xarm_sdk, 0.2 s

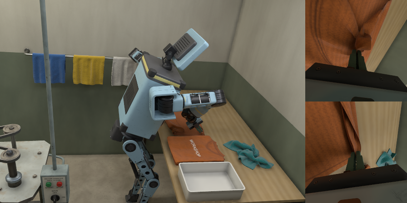R 401 -9 833, 63 1 -78, 78 1 63, 4. L 307 454 848, 64 -3 -77, 77 1 64, 3. Base. Camera -342 -1659 1981, 19 86 -47, 98 -15 11
right.set_servo_cartesian([401.2, -9.2, 832.6, 141.1, -0.2, 91.0])
right.set_gripper_position(31)
left.set_servo_cartesian([306.7, 453.9, 847.6, 140.0, 1.8, 89.3])
left.set_gripper_position(25)
base.move(0.0, 0.0, 0.0)

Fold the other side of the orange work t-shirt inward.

right.set_servo_cartesian([402.3, -10.4, 832.6, 141.1, -0.2, 91.0])
right.set_gripper_position(17)
left.set_servo_cartesian([306.9, 453.9, 847.9, 140.0, 1.8, 89.3])
left.set_gripper_position(19)
